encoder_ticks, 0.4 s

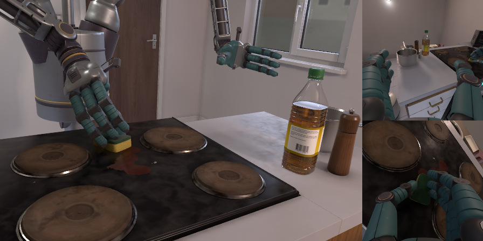R joints 38 65 41 120 25 -42 -29, 773 -63 41, 67 26 -70, 66 -63 40, 31, tips 0 -32 232, 37 26 235, 0 27 235, -37 33 236. L joints 68 43 5 109 89 74 -78, 623 567 202, 93 -36 -7, -36 -93 3, 202, tips 0 120 232, 37 -117 234, 0 -117 234, -37 -117 234. Torso joints 237. Camera 1601 -365 371, -80 51 -31, 52 85 6
2476,2786,2518,3408,2331,1569,1721,31,0,-32,232,37,26,235,0,27,235,-37,33,236,2818,2538,2103,3283,3064,2893,1156,202,0,120,232,37,-117,234,0,-117,234,-37,-117,234,237

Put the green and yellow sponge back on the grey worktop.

2475,2786,2515,3423,2333,1558,1728,28,0,-31,232,37,25,234,0,25,234,-37,27,234,2818,2537,2103,3283,3064,2893,1155,202,0,120,232,37,-117,234,0,-117,234,-37,-117,234,237
